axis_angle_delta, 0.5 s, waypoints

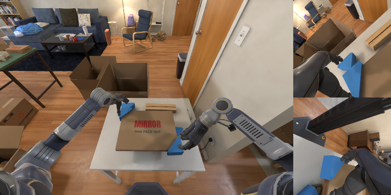R 353 -195 163, 30 35 -89, -87 48 -10, 82, tips 15 -2 125, 24 94 126, 6 95 126, -10 40 66, -21 39 60. L 563 160 153, 0 -3 -100, -98 18 -1, 96, tips 15 8 124, 24 -103 125, 6 -102 125, -10 -40 66, -21 -39 59. Base. Head 0 46. Camera 114 -1 707, 70 0 -72, 0 -100 0

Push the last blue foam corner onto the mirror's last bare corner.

right position: 3.4 -0.3 0.4; rotation: -0.27 -0.06 -0.96 45.0; gripper: 4.1; thumb: 0.0 1.9 0.0; index: 0.0 -2.3 0.0; middle: 0.0 -2.4 0.0; ring: 0.0 0.0 0.0; little: 0.1 0.0 -0.1
left position: 7.6 -2.8 -0.4; rotation: 0.05 -0.01 -1.00 30.5; gripper: 9.6; thumb: 0.0 0.1 0.0; index: 0.0 0.0 0.0; middle: 0.0 -0.1 0.0; ring: 0.0 0.0 -0.1; little: 0.0 0.0 0.0
base: 0.0 0.0 0.0
